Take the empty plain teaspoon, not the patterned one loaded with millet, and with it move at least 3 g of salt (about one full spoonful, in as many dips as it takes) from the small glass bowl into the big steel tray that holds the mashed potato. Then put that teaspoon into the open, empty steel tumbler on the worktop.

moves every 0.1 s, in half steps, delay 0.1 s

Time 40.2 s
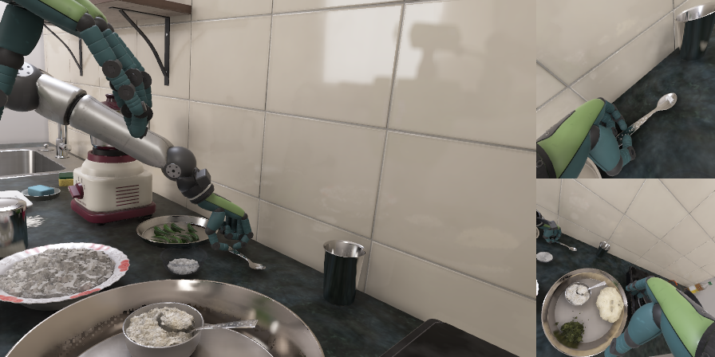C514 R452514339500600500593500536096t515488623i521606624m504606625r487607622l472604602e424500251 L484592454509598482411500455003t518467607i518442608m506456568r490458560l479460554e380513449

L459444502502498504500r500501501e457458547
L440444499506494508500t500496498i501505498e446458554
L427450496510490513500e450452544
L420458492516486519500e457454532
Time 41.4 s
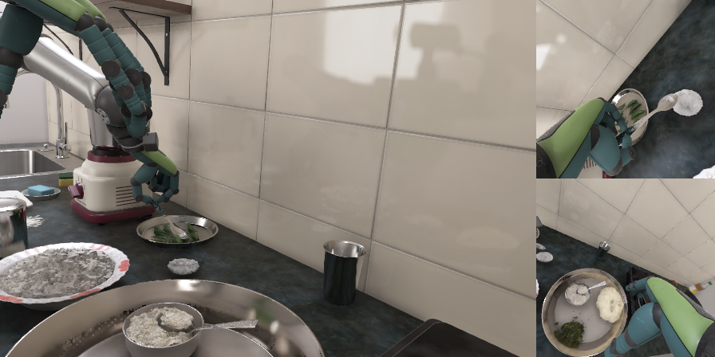C514 R452514339500600500593500536096t515488623i521606624m504606625r487607622l472604602e424500251 L442566450474596511428488431002t518467607i519442608m506456568r491459561l479460555e362489463

L513480485522500529500
L517480483524500528500
L519482484524500528500
L520484483524500528500
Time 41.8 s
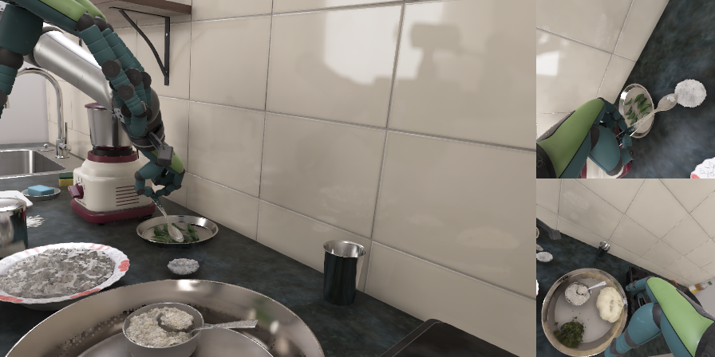C514 R452514339500600500593500535096t515488623i521606624m504606625r487607622l472604602e424500251 L443561448454585527431486429002t518467607i519442608m506456568r491459561l479460555e373487452

L520486483520500525500
L517488486516500521500e537526450
L509494492510500513500e521522476
hold
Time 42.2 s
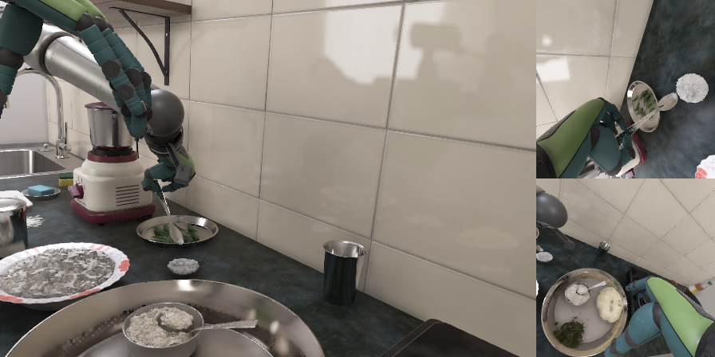C514 R452514339500600500593500535096t515488623i521606624m504606625r487607622l472604602e424500251 L447558445441571537434484426002t518467607i519442608m506456568r491459561l479460555e383491439

L500500500
hold
hold
hold
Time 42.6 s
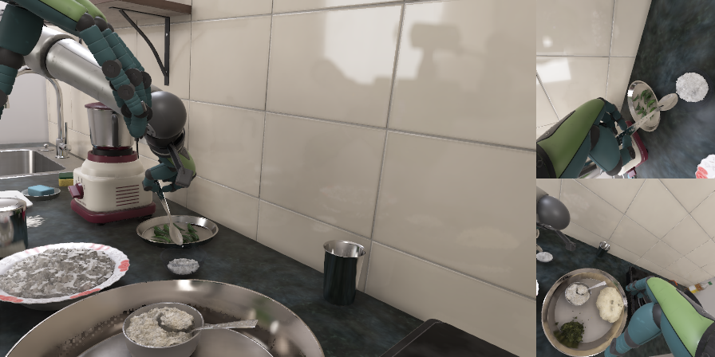C514 R452514339500600500593500536096t515488623i521606624m504606625r487607622l472604602e424500251 L447558445440570538434484426002t518467607i519442608m506456568r491459561l479460555e384492438

hold
hold
hold
L500518497504506501500
L497536495508510499500e503522505
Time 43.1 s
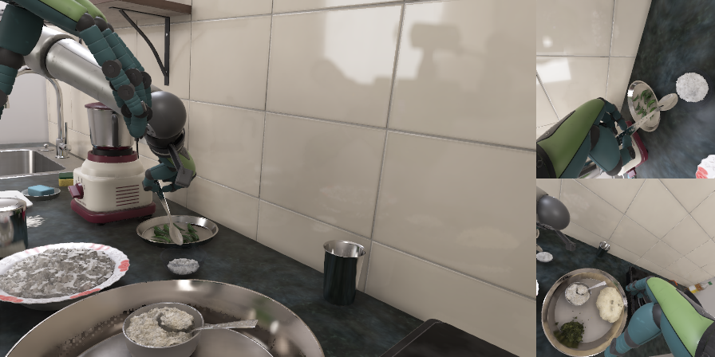C514 R452514339500600500593500535096t515488623i521606624m504606625r487607622l472604602e424500251 L447558445440570538434484427002t518467607i519442608m506456568r491459561l479460555e384492438

L495544493507510498500e502532513
L495540496503508497500e498526514
L494532500498506493500
L495522503493502489500
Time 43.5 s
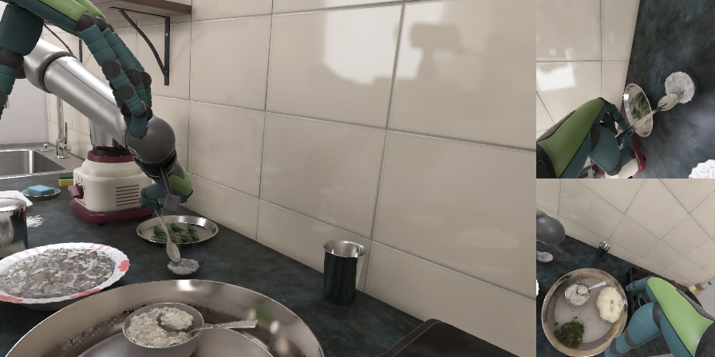C514 R452514339500600500593500536096t515488623i521606624m504606625r487607622l472604602e424500251 L446567444444570545429488431002t518467607i519442608m506456568r491459561l479460555e384497439

L493516505491500489500
L492516506489500488500
L490516505487500484500
L492516503486500483500
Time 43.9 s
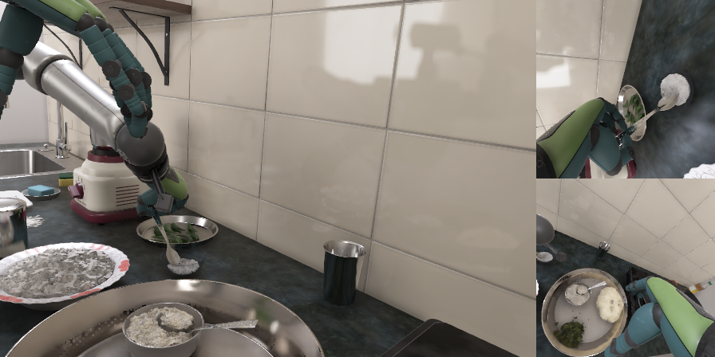C514 R452514339500600500593500535096t515488623i521606624m504606625r487607622l472604602e424500251 L445571445451577540427490432002t518467607i519442608m506456568r491459561l479460555e381498445

L493516505486500483500
L493518505486500483500
L495520503484500481500
L496522502481500479500
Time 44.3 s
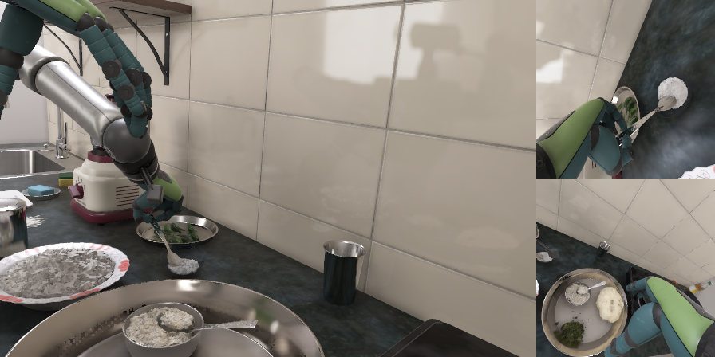C514 R452514339500600500593500536096t515488623i521606624m504606625r487607622l472604602e424500251 L444575445462587532426492433002t518467607i519442608m506456568r491459561l479460555e376498453

L499524502480500478500
L500526500480500478500e469510534
L503524500480500475500
L504520501476500472500
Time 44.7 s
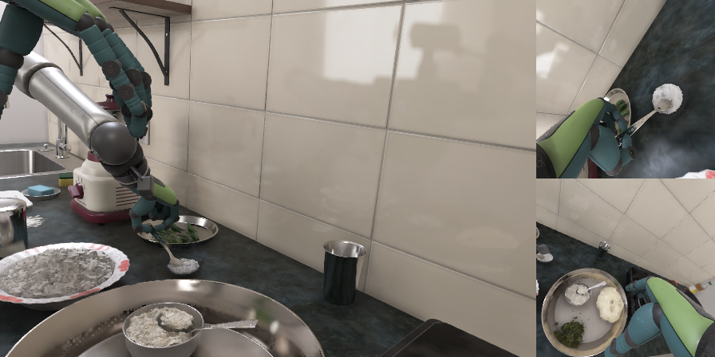C514 R452514339500600500593500536096t515488623i521606624m504606625r487607622l472604602e424500251 L444581445478596518425495434002t518467607i519442608m506456568r491459561l479460555e369501461

L502518504475500471500
L499516504476500472500
L496510507476500472500
L494504508475500471500
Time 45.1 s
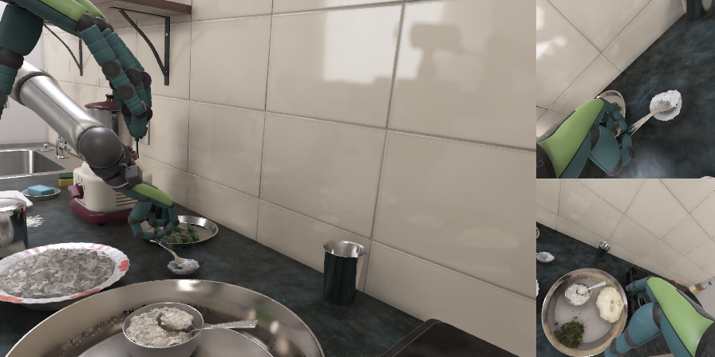C514 R452514339500600500593500536096t515488623i521606624m504606625r487607622l472604602e424500251 L446585445499600501424500435002t518467607i519442608m506456568r491459561l479460555e359505469

L494500508478500473500e447516531
L495500503483500477500e459512523
L499500502489500485500
L499500502
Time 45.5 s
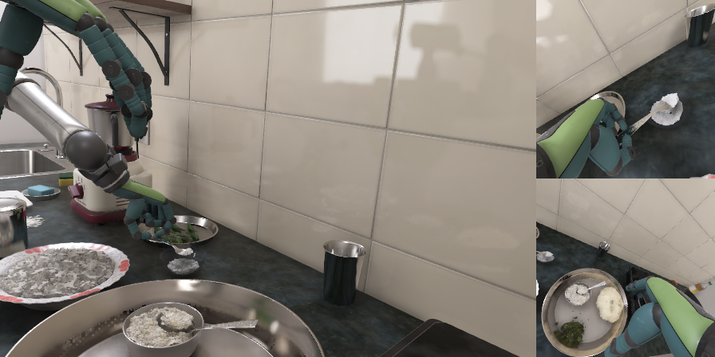C514 R452514339500600500593500536096t515488623i521606624m504606625r487607622l472604602e424500251 L445585446517598486424504435002t518467607i519442608m506456568r491459561l479460555e349509476

hold
hold
hold
hold
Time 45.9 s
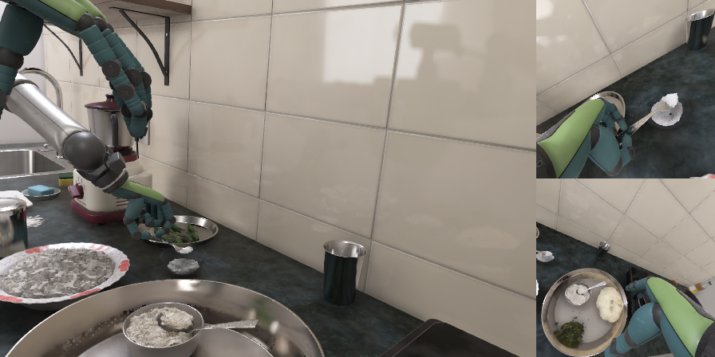C514 R452514339500600500593500535096t515488623i521606624m504606625r487607622l472604602e424500251 L445585446518597485424504435002t518467607i519442608m506456568r491459561l479460555e347510477

hold
L502482501497500500500
L503464500
L511458483497500500500
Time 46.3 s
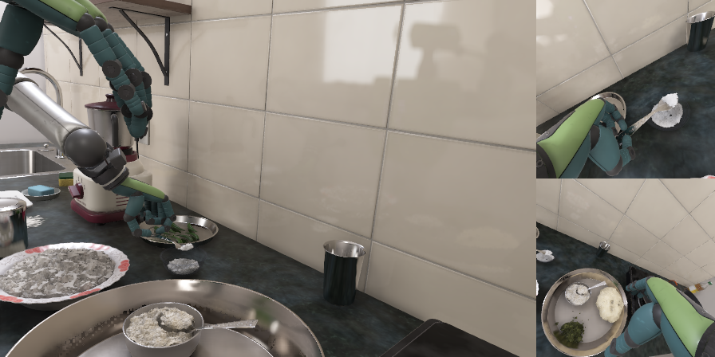C514 R452514339500600500593500536096t515488623i521606624m504606625r487607622l472604602e424500251 L445582446518597484425503434002t518467607i519442608m506456568r491459561l479460555e347509477

L519466459497500500500
L530480434499500502500e552486470
L537490413500500503500e570488457
L542496404503500503500e578494448
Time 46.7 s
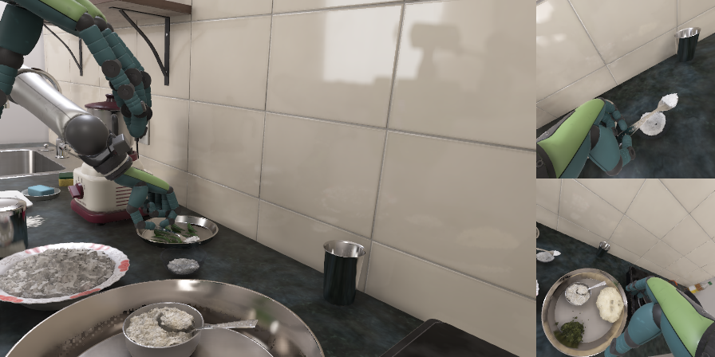C514 R452514339500600499593500535096t515488623i521606624m504606625r487607622l472604602e424500251 L450576435518597483424502434002t518467607i519442608m506456568r491459561l479460555e352506474

L540498403503500503500e576498441
L542496402503500503500e576500436
L541496406503500503500e570500433
L537496410503500503500e563500433
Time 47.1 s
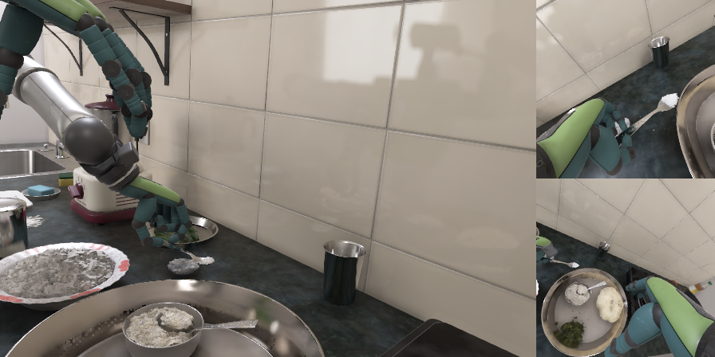C514 R452514339500600499593500535096t515488623i521606624m504606625r487607622l472604602e424500251 L459575414515598485424502435002t518467607i519442608m506456568r491459561l479460555e369505461

L533494421504500501500e553500435
L525492445513502500500e542494444
L519488469524506499500
L514484486531510498500
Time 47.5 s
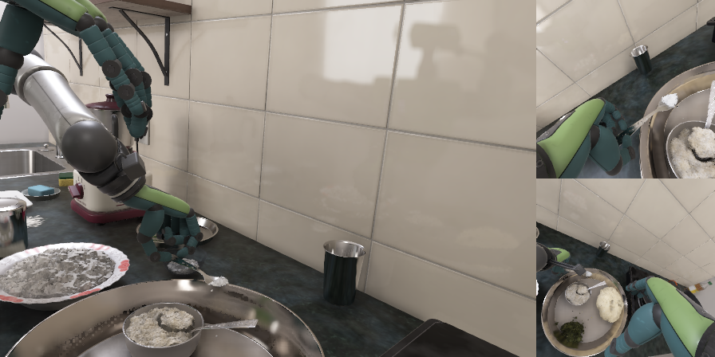C514 R452514339500600500593500535096t515488623i521606624m504606625r487607622l472604602e424500251 L465574399514599492424506436002t518467607i519442608m506456568r491459561l479460555e381505447

L510482498534512497500
L507482501537512497500
L507482498538512498500
L507484495538510498500e518476457
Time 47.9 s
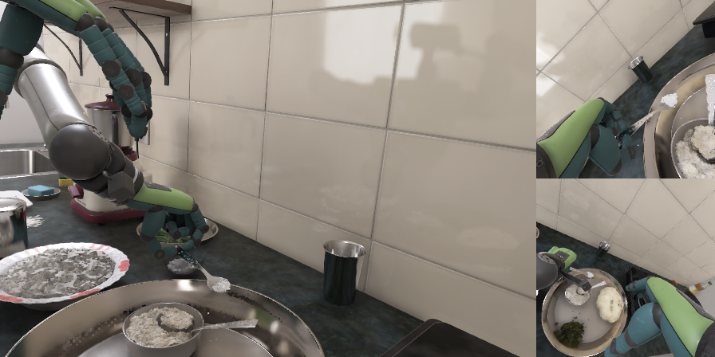C514 R452514339500600500593500535096t515488623i521606624m504606625r487607622l472604602e424500251 L468570399516597517419523446002t518467607i519442608m506456568r491459561l479460555e385501439

L507484495537510497500
L506482492537512497500e513500469
L506486492535512499500e514512475
L506488490537510497500e512520476
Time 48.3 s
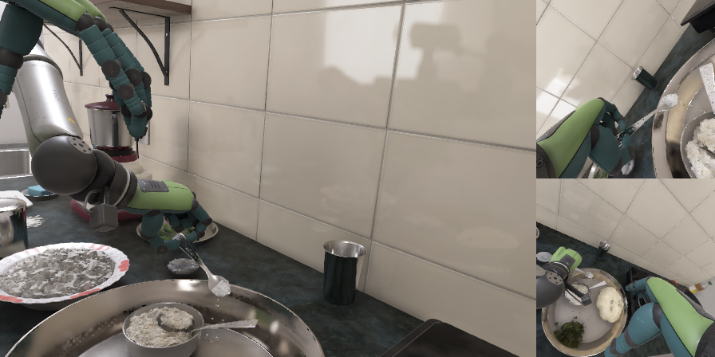C514 R452514339500600500593500535096t515488623i521606624m504606625r487607622l472604602e424500251 L469566399520589542415537462002t518467607i519442608m506456568r491459561l479460555e388498431

L506486487537510497500e514518475
L506486484537512497500e511520478
L505488485537512497500e511516475
L504490483537510497500e511512472
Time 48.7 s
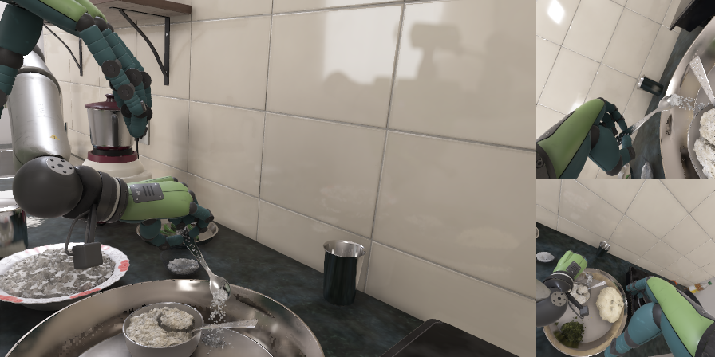C514 R452514339500600500593500535096t515488623i521606624m504606625r487607622l472604602e424500251 L471563397526573563414547481002t518467607i519442608m506456568r491459561l479460555e391502426

L504490480535510499500e509518477
L503494481533510499500e507526482
L502496486528510498500e505524488
L501498493517506499500e502514494
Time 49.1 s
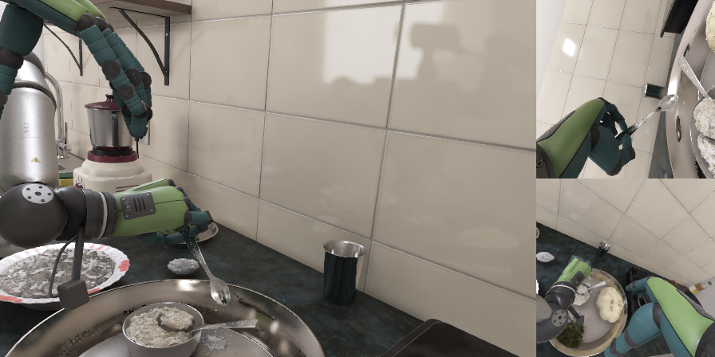C514 R452514339500600500593500535096t515488623i521606624m504606625r487607622l472604602e424500251 L472560393532555577414551500002t518467607i519442608m506456568r491459561l479460555e393506421

hold
hold
hold
hold
hold
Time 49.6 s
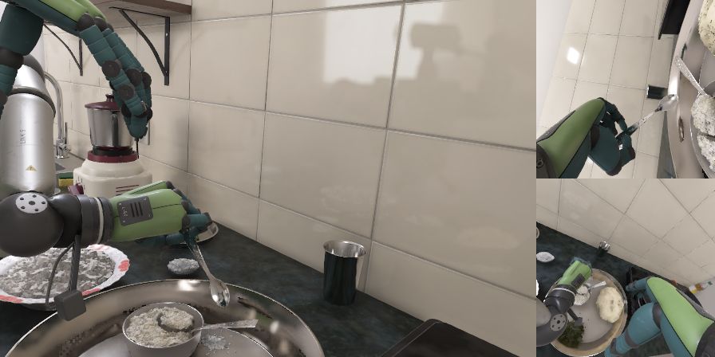C514 R452514339500600500593500536096t515488623i521606624m504606625r487607622l472604602e424500251 L472560393534551579414551504002t518467607i519442608m506456568r491459561l479460555e393508420

L501484498493492505500e499506504
L502468501485482511500e498512509
L498462509481478516500e498512509
L494466519480476517500
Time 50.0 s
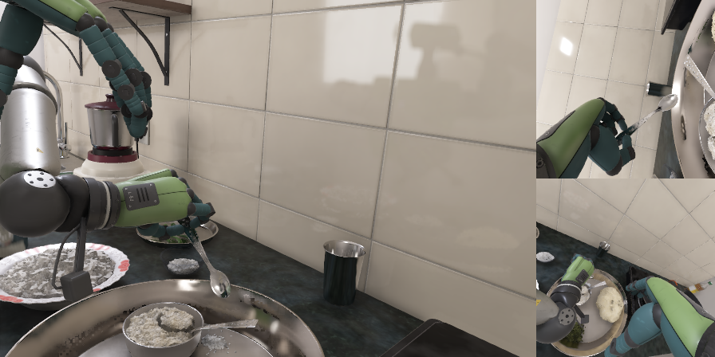C514 R452514339500600500593500535096t515488623i521606624m504606625r487607622l472604602e424500251 L472555393524558578412546493002t518467607i519442608m506456568r491459561l479460555e393509421

L488474539483474517500
L478482560486474520500
L469490576487474521500
L466492584486474522500
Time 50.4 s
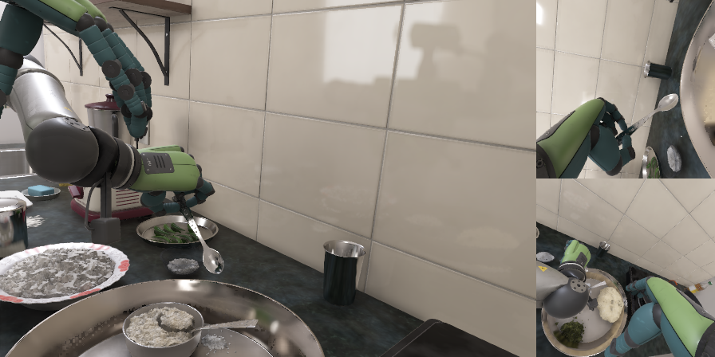C514 R452514339500600500593500535096t515488623i521606624m504606625r487607622l472604602e424500251 L467551403501570572410531471002t518467607i519442608m506456568r491459561l479460555e392508425

L467496585488474524500e481490547
L467496588489472522500e479490543
L468496591489472522500e479494543
L469496589488474524500e479496540
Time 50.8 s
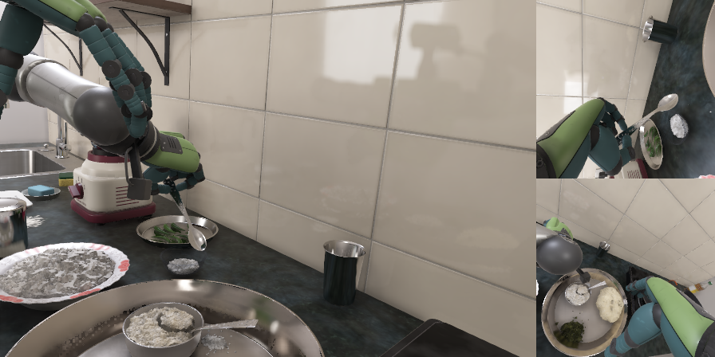C514 R452514339500600500593500535096t515488623i521606624m504606625r487607622l472604602e424500251 L459550422475574563414512451002t518467607i519442608m506456568r491459561l479460555e387507436

L469496592488474524500e479494537
L470498588487474521500e480482530
L472510576490478518500e485486524
L479524558493484515500
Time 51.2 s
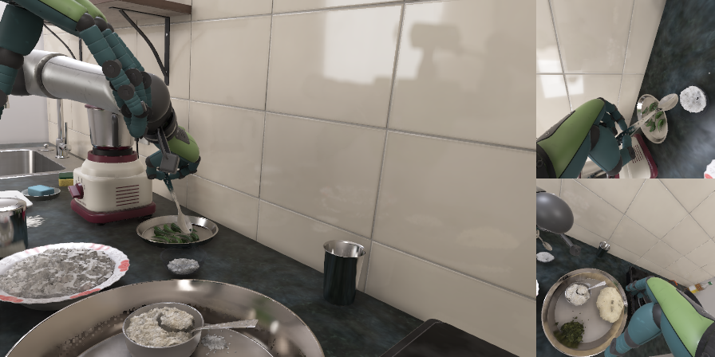C514 R452514339500600500593500536096t515488623i521606624m504606625r487607622l472604602e424500251 L451550441452573548425493435002t518467607i519442608m506456568r491459561l479460555e383505444

L488538532496490507500
L495540512
L499526502500500500500
hold
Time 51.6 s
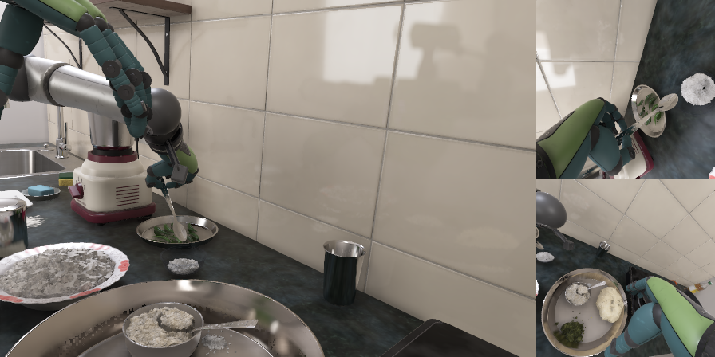C514 R452514339500600500593500535096t515488623i521606624m504606625r487607622l472604602e424500251 L448557446445571543429487431002t518467607i519442608m506456568r491459561l479460555e382508446

L501500498500500500500
hold
L501502498
L503518500503500503500
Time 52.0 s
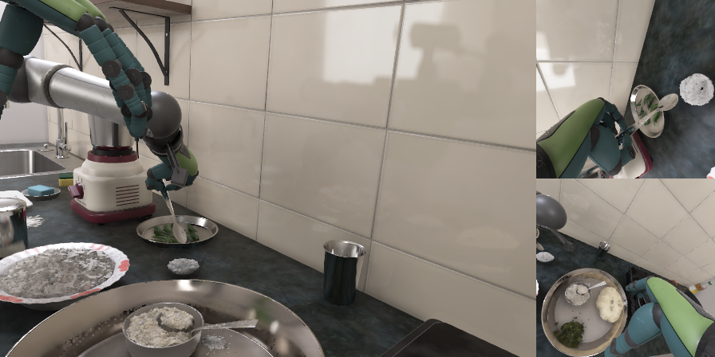C514 R452514339500600500593500535096t515488623i521606624m504606625r487607622l472604602e424500251 L448558446445571543429487431002t518467607i519442608m506456568r491459561l479460555e382508446

L503534500505500504500
L500542500
L499544502
L496536505497502495500
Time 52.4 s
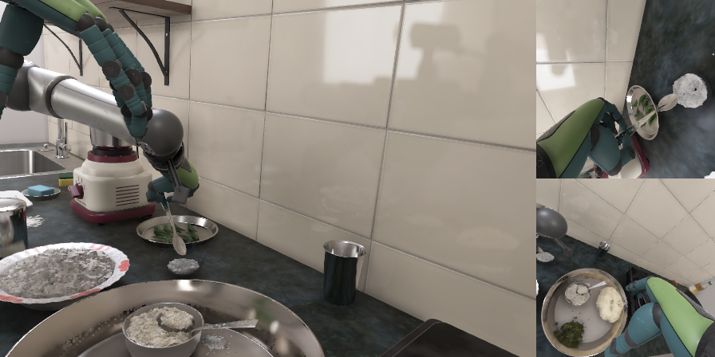C514 R452514339500600500593500535096t515488623i521606624m504606625r487607622l472604602e424500251 L449565446444570544429487430002t518467607i519442608m506456568r491459561l479460555e383512445

L492528506492502488500
L489522509486500483500e473502538
L491522508483498480500
L492522509481500479500
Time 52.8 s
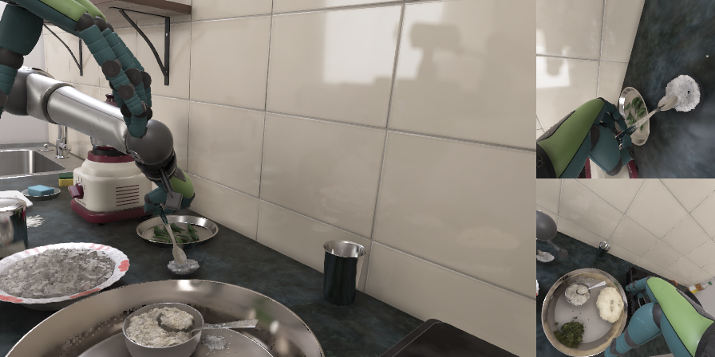C514 R452514339500600500593500536096t515488623i521606624m504606625r487607622l472604602e424500251 L447571448451578539428489431002t518467607i519442608m506456568r491459561l479460555e379515450

L492524509480500475500
L495526506480500475500
L497526503480500475500
L497526500480500478500
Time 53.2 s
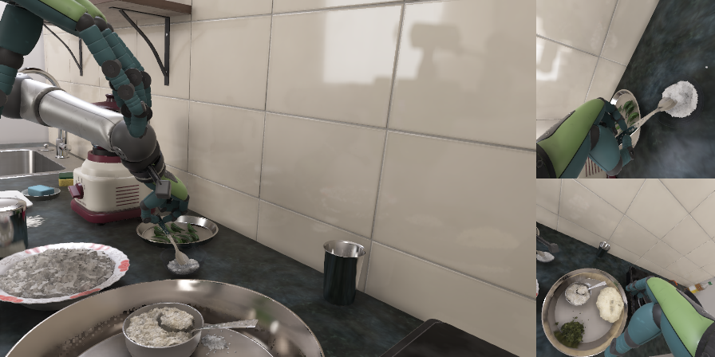C514 R452514339500600500593500536096t515488623i521606624m504606625r487607622l472604602e424500251 L447577449466590527426492433002t518467607i519442608m506456568r491459561l479460555e371518459

L497524500478500476500
L500522497478500473500
L500518497478498473500
L497516497478500473500
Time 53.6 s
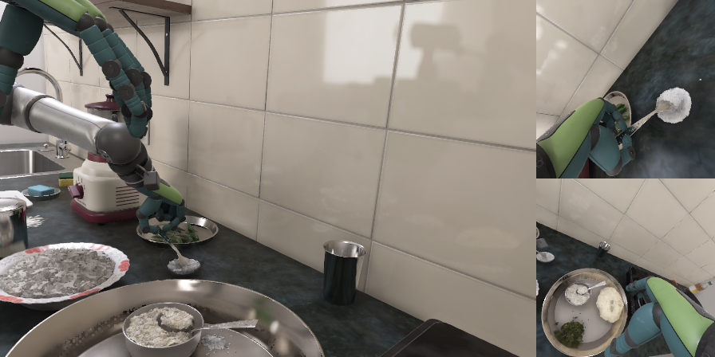C514 R452514339500600500593500536096t515488623i521606624m504606625r487607622l472604602e424500251 L447582448484598512425496434002t518467607i519442608m506456568r491459561l479460555e363523467

L496514499476500472500e449514532
L493508502476500472500
L490504505478500473500
L490500505480500475500
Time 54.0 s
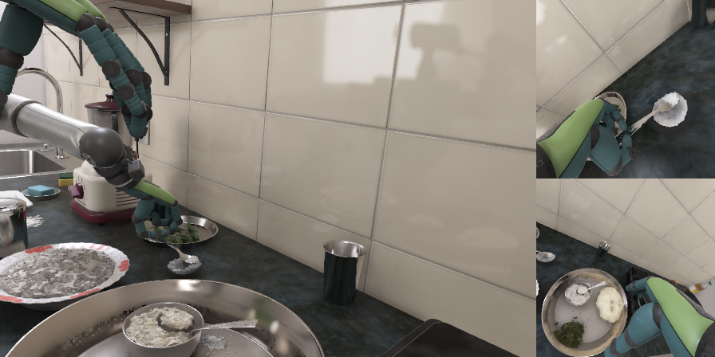C514 R452514339500600500593500536096t515488623i521606624m504606625r487607622l472604602e424500251 L447585447504600495425500434002t518467607i519442608m506456568r491459561l479460555e352526473

L495500503483500477500
L499500502488500487500
hold
hold
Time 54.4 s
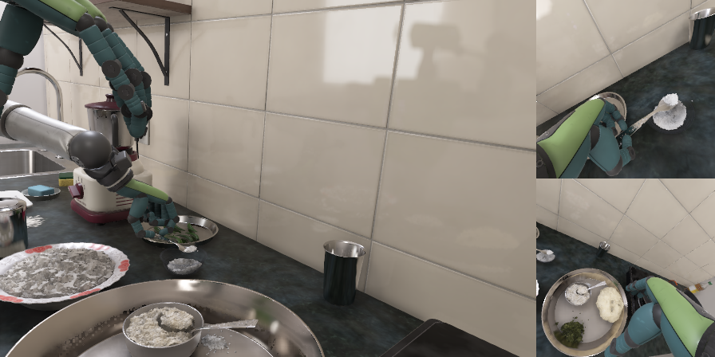C514 R452514339500600500593500535096t515488623i521606624m504606625r487607622l472604602e424500251 L447585447517597484425503434002t518467607i519442608m506456568r491459561l479460555e343529477

hold
hold
hold
L498482499500502497500
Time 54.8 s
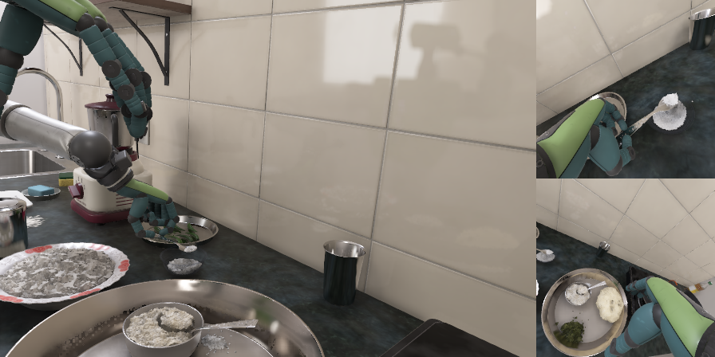C514 R452514339500600500593500535096t515488623i521606624m504606625r487607622l472604602e424500251 L447585447517597484425502434002t518467607i519442608m506456568r491459561l479460555e343529477

L498464496500504497500
L508458481498506499500
L522464458498510499500e529484491
L539478436500512500500e551490477
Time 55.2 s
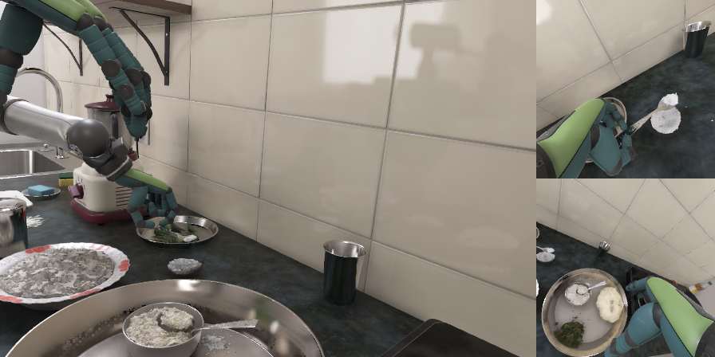C514 R452514339500600500593500536096t515488623i521606624m504606625r487607622l472604602e424500251 L448578444518597482423503437002t518467607i519442608m506456568r491459561l479460555e343527478

L549490421502512501500e567498465
L551498412503512503500e574502456
L551498412503512503500e574500450
L553496413503512503500
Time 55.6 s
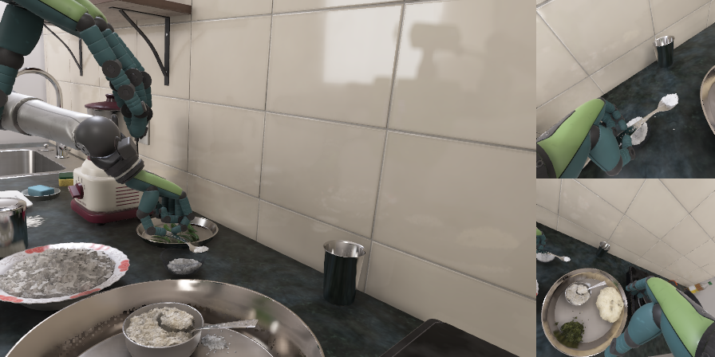C514 R452514339500600499593500535096t515488623i521606624m504606625r487607622l472604602e424500251 L458576427515597482417503444002t518467607i519442608m506456568r491459561l479460555e356526471

L553496413503512503500
L547496420503512503500
L541494430506512502500
L533488452516510500500e545480454
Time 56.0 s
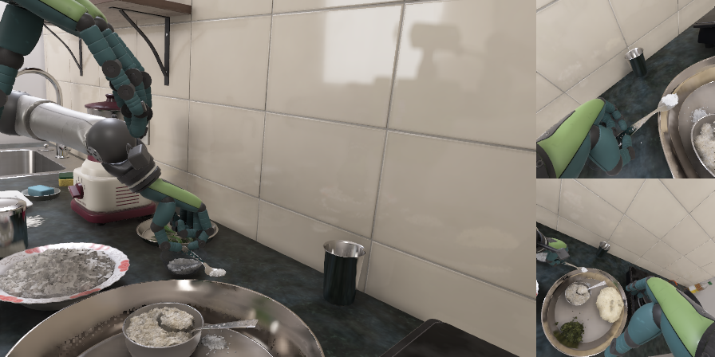C514 R452514339500600499593500535096t515488623i521606624m504606625r487607622l472604602e424500251 L468575409511598484412502452002t518467607i519442608m506456568r491459561l479460555e371527458

L523484473526510501500
L516480487533512502500
L512478495536512501500
L510480495536510501500
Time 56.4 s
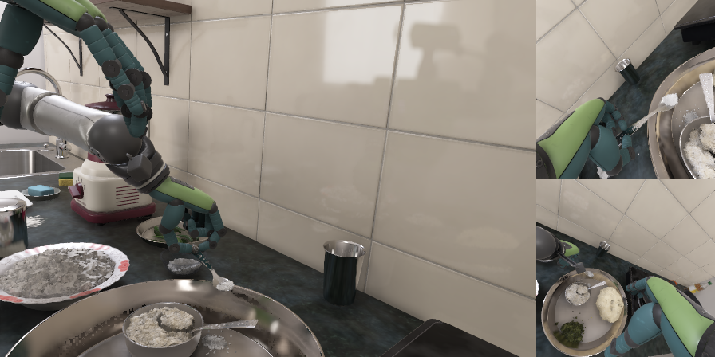C514 R452514339500600500593500535096t515488623i521606624m504606625r487607622l472604602e424500251 L473571404509600503408510461002t518467607i519442608m506456568r491459561l479460555e379522449

L509480492537510503500
L509480489537510503500
L510480488536510501500
L510482485536510501500e522472461
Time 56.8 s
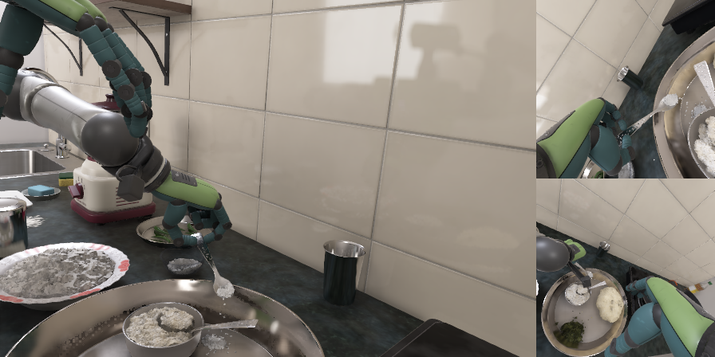C514 R452514339500600500593500535096t515488623i521606624m504606625r487607622l472604602e424500251 L475567403509595530405517472002t518467607i519442608m506456568r491459561l479460555e384516442

L509484484536510501500
L508484481536510501500
L507486480537510503500
L509488477537512503500
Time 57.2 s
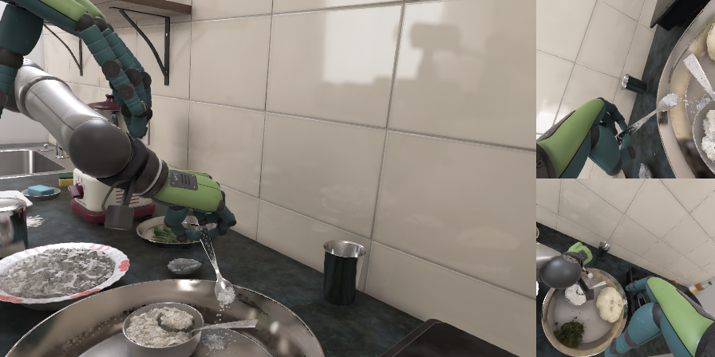C514 R452514339500600500593500535096t515488623i521606624m504606625r487607622l472604602e424500251 L477563400511584553404522485002t518467607i519442608m506456568r491459561l479460555e389511433

L508490475536510501500
L506492474536510501500
L506492471536510501500e512510458
L506494474533510502500e510526467
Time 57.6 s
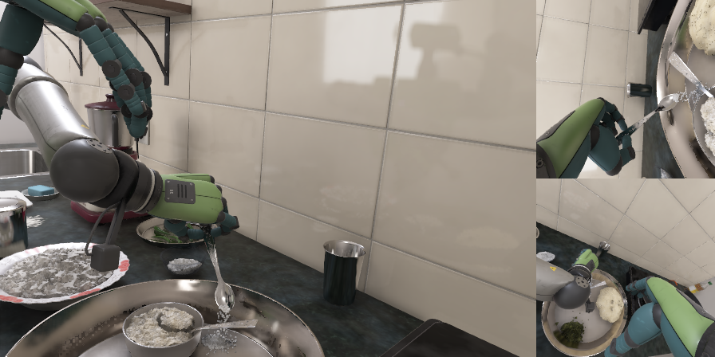C514 R452514339500600500593500535096t515488623i521606624m504606625r487607622l472604602e424500251 L479560395515567573403523499002t518467607i519442608m506456568r491459561l479460555e393510423

L504498477527508502500e508528472
L503500487517506501500e503516484
L501500496506502500500
L500500500
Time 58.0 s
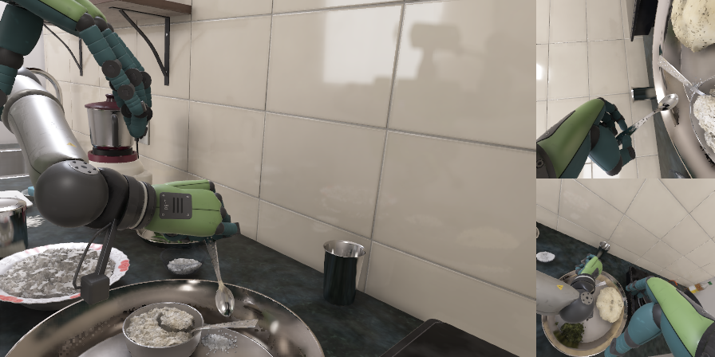C514 R452514339500600500593500535096t515488623i521606624m504606625r487607622l472604602e424500251 L480559392518554582403521508002t518467607i519442608m506456568r491459561l479460555e394514417

hold
hold
hold
hold
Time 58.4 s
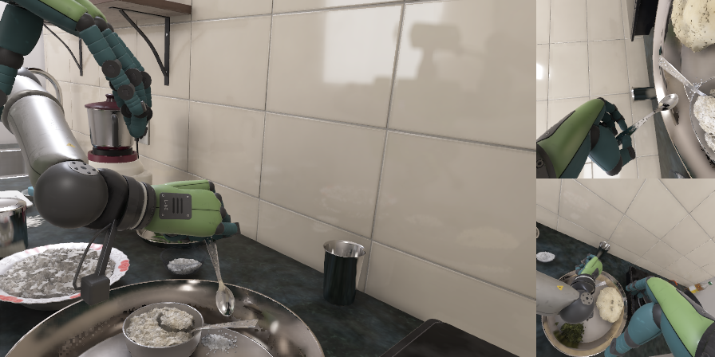C514 R452514339500600500593500536096t515488623i521606624m504606625r487607622l472604602e424500251 L480559392518554582403522507002t518467607i519442608m506456568r491459561l479460555e394514417

L500482500497494503500e500504497
L500462503494488508500e501506493
L498446509491480511500e502506488
L492442522490474512500e502496488
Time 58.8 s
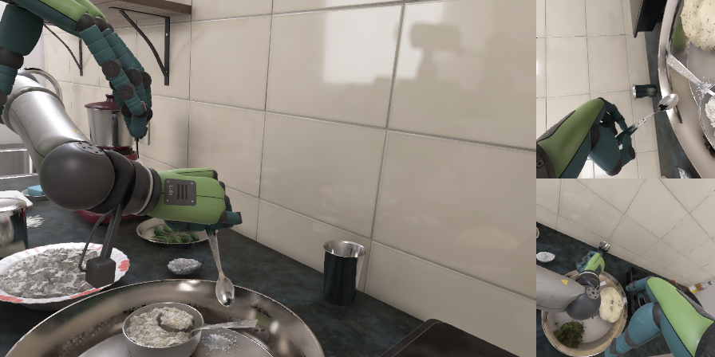C514 R452514339500600500593500535096t515488623i521606624m504606625r487607622l472604602e424500251 L480554392511557581402518501002t518467607i519442608m506456568r491459561l479460555e394515416

L478462544491472511500
L464484567489470509500
L455498580488468508500e487490549
L451502585489468507500e485490555
